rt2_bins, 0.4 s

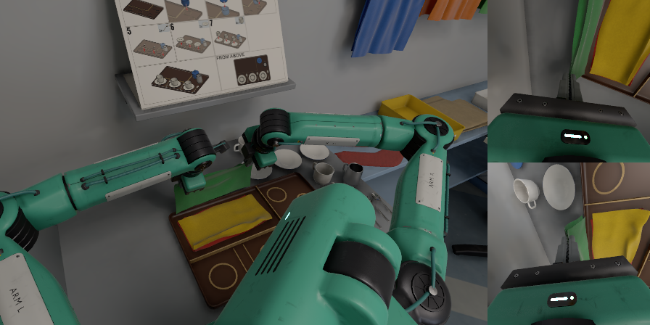R 594 -228 146, 46 1 -89, -89 0 -46, 2. L 589 -23 146, 46 1 -89, -89 0 -46, 2. Base. Camera -21 170 774, 64 -40 -65, -47 -88 8

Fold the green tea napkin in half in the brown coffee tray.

0 123 128 122 129 133 128 255 123 128 122 127 132 128 255 128 128 128
